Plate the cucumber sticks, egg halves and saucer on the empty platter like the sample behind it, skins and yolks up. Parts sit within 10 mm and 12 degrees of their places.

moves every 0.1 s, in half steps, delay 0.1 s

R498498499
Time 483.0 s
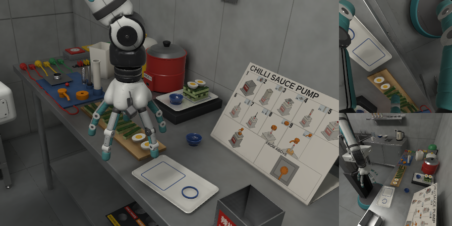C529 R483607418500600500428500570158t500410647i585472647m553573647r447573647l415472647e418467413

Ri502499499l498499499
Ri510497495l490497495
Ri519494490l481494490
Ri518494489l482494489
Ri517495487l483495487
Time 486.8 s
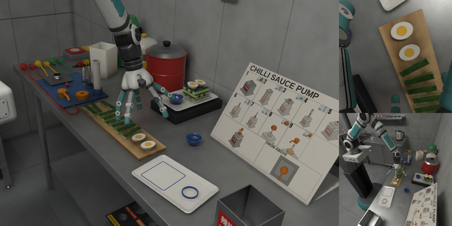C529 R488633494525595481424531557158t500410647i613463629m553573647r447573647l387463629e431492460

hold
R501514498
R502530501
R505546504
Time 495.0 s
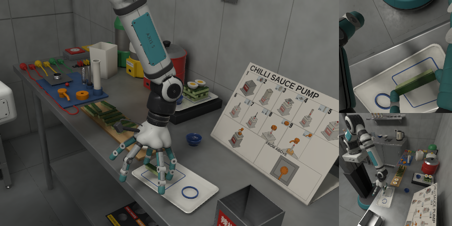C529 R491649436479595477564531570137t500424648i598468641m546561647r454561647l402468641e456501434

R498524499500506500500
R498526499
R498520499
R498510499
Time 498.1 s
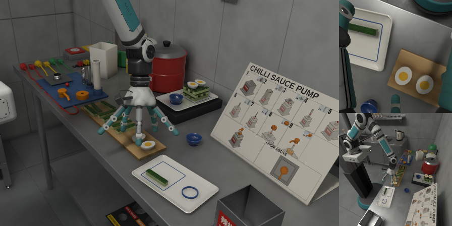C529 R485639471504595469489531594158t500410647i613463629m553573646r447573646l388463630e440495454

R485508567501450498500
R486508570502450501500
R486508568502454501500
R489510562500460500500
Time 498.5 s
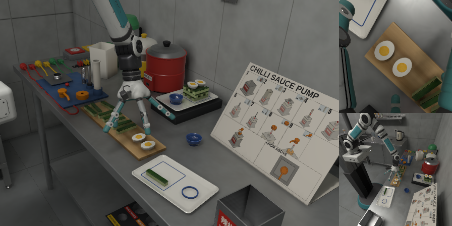C529 R482641487515595473454531583158t500410647i613463629m553573646r447573646l388463630e434496462

R489518551500470500500
R493526540502480501500
R496528520
R499526504
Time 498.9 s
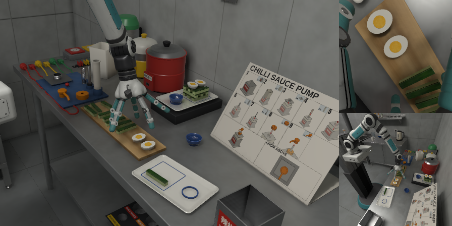C529 R480646499520595476438531572158t500410647i613463629m553573646r447573646l388463630e432501468

R499514497
hold
hold
hold
hold
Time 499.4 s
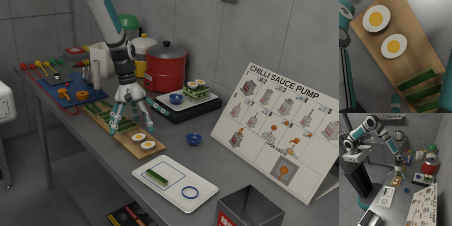C529 R480649499520595477438531572158t500410647i613463629m553573646r447573646l388463630e433504470

R501498496
hold
R501498496
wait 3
R500514500500496500500t500504500m498497500r502497500
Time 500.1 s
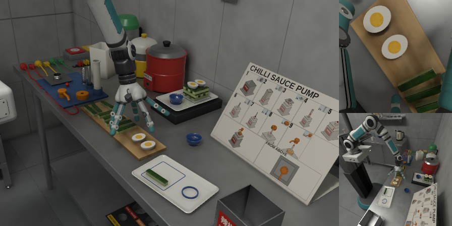C529 R480649499520595477438531572158t500410647i613463629m553573646r447573646l388463630e433504470

R502526501t500507500m496494500r504494500
R501518498500498500500t500510500m494492500r506492500
R501504498t500510500m494492500r506492500
Rt500505500m500499500r499500500
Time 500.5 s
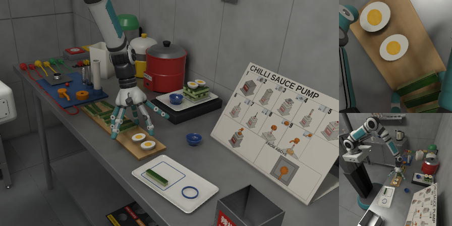C529 R481652499521595477436531571149t500418647i613463629m548567647r452567647l388463630e434506471

Rt500499501i498501502m499499501r501499501l501501501
R500498496i495502504l504502503
R500496496t500501501i494502505m497496501r504496501l505502504
R499482497t500503500i494502505l504501503
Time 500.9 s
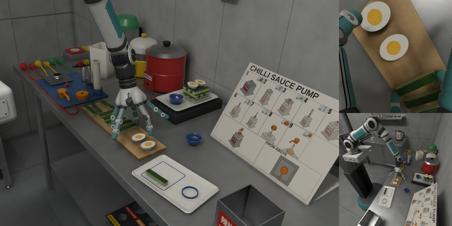C529 R481652499521595477436531571143t500421648i611464631m547564647r453564647l391465632e434506471

R500468496i494502505m497497500r503497500l501500501
R505464481500508500500t500502500i494502505
R510468463500520500500i495502504r503498500
R516478448500532500500i497501502l499500499
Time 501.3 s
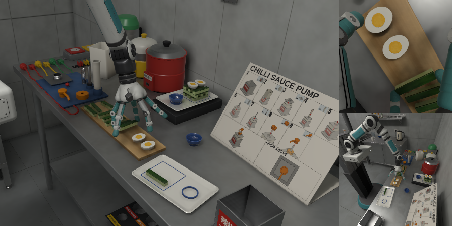C529 R481647497520595476438531572137t500424648i603467637m546561647r454561647l397466637e433502469

R518490438500540500500i499500500
R518494436500546500500
R518496436500548500500i498500501l502501501
R518496438500548500500i497501502l503501502
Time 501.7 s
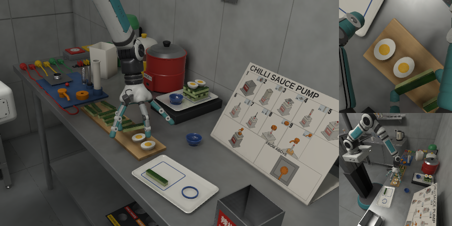C529 R485644485513595472462531587136t500424648i600467639m546561647r454560647l396466637e437500463

R516496437500548500500l504501503
R515498439500548500500l504501503
R517498440500548500500l503501501
R517500440500548500500l501500500
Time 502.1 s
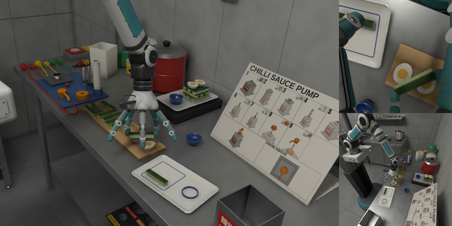C529 R488644472501595469496531595136t500424648i598468641m546561647r454560647l400468640e443499456

R517502440500548500500l501500500
R518504438500548500500
R518504436500548500500
R518504438500544500500
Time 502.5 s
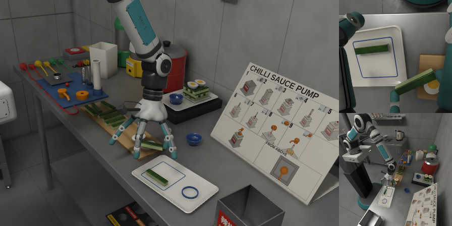C529 R492645458490595471532531590136t500424648i598468641m546561647r454560647l402468640e449500448

R517504440500540500500
R513506445500536500500
R510508452500528500500
R508514469500516500500
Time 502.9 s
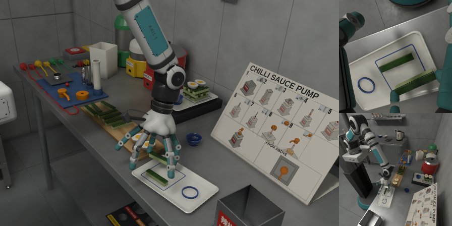C529 R495646445481595476558531575136t500424648i598468641m546561647r454560647l402468640e454502439

R505520483498506499500
R501514492498502499500
hold
hold
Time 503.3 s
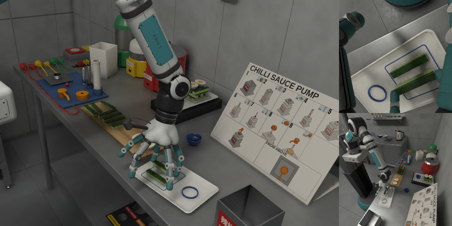C529 R497650441479595477564531570136t500424648i598468641m546561647r454560647l402468640e457505436

hold
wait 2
R496498500
hold
R497498501
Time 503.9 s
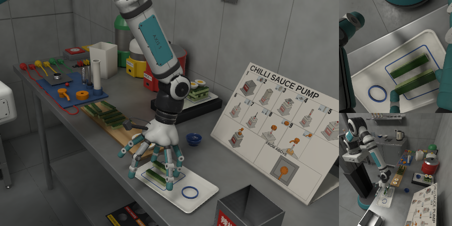C529 R497650441479595477564531570136t500424648i598468641m546561647r454560647l402468640e457505436

hold
hold
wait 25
R498510499500502500500
R500520500
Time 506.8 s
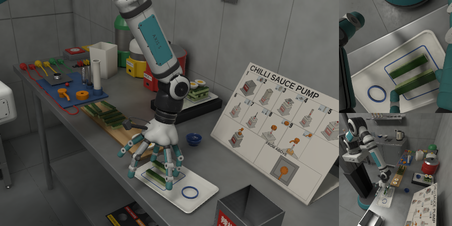C529 R496650441479595477564531570136t500424648i598468641m546561647r454560647l402468640e457505437

R500522500501502498500
R500518500
hold
hold
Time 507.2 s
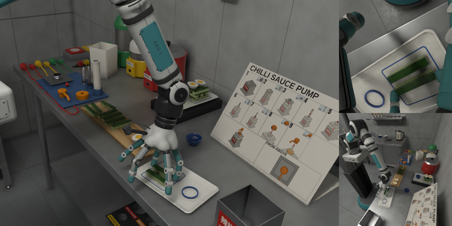C529 R497654441479595477565531569136t500424648i598468641m546561647r454560647l402468640e459508437

R498498499
hold
hold
hold
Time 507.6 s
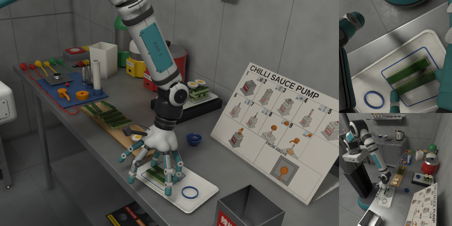C529 R496655441479595477565531569136t500424648i598468641m546561647r454560647l402468640e459508437

hold
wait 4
Rt500498500i502499499m498500501r501501501l498500499
R499498497500498500500t500493500i508498495m502505501r498506501l492498495
R499496497t500489499i512496491m505510500r494510500l487496490
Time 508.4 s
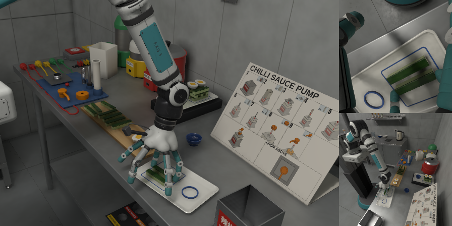C529 R496655441479595477565531569138t500423648i599468640m547561647r453562647l401468640e459508437

R498492499500502500500t500489499m506510499r494510499l488496490
R498478499t500493499i507498494
R497464501502498501500i505498496
R492458514502490501500i503499497
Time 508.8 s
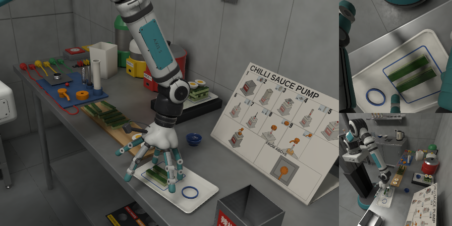C529 R497651441479595478565531569158t500410647i611464631m553572647r447573647l388464630e458507437

R488456532500480500500
R480464550500470500500i502500498
R475474565500460500500i503499497
R472480571500454500500
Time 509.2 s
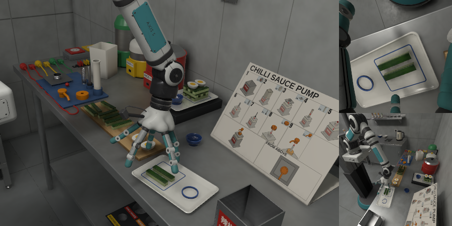C529 R493643450484595475552530580158t500410647i611464631m553573647r447573647l388464629e452500440

R472482571500452500500
R473484569500452500500
R473486569500452500500
R476490568500452500500
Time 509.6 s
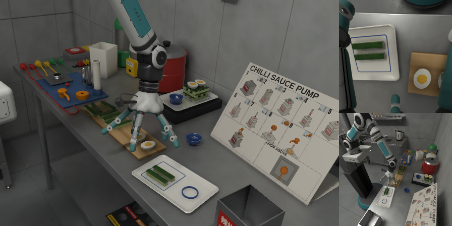C529 R488640466494595470519531593158t500410647i612464630m553573647r447573647l388464629e445497450

R476494566500452500500
R474500567500450500500
R474504567502450501500
R473508569502452501500
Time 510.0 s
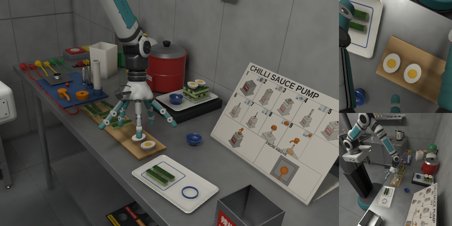C529 R483639481506595469482531593158t500410647i612464630m553573647r447573647l388464629e437496459

R472508571500454500500
R473510569500456500500
R475512563502460501500
R481518553502472501500
